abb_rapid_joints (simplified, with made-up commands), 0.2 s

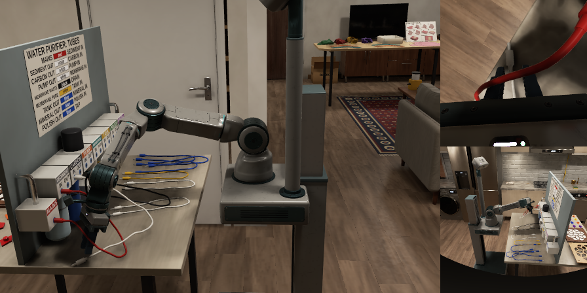R joints -3 73 70 87 -89 58 54, 555 435 46, 28 21 -94, 62 -78 1, 27. Torso joints 555. Base. Camera 23 1564 768, 10 -94 -33, -100 -9 -4
MoveAbsJ [-3.3,72.8,69.5,87.4,-88.5,58.2,53.7], v10, fine, tool0;
g_MoveTo 27.0;
Set_torso [555.4];
Set_base [0.0,0.0,0.0];

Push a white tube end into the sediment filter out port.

MoveAbsJ [-2.3,71.0,70.4,89.2,-87.1,58.8,53.9], v100, fine, tool0;
